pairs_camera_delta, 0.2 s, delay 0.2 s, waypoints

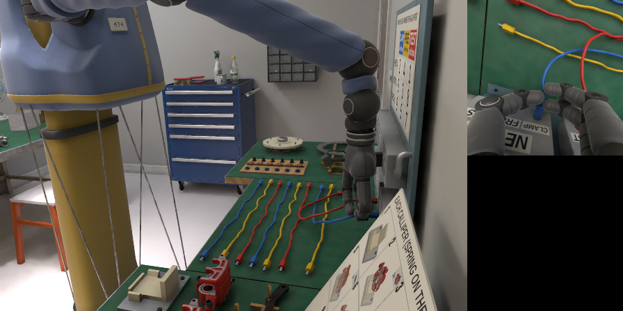R 293 142 904, 6 96 29, 7 -29 95, 0, tips 0 -13 158, 15 6 161, -15 7 160. Base. Camera 499, -5 -96 -29

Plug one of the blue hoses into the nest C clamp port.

position x=-5 y=-1 z=+1 rotation rx=+0.1 ry=-0.1 rz=+0.2 thumb thumb_x=+0 thumb_y=+2 thumb_z=-1 index index_x=+0 index_y=-4 index_z=-2 middle middle_x=+0 middle_y=-3 middle_z=-1 | base forward=+0 left=+0 turn_left=+0.0
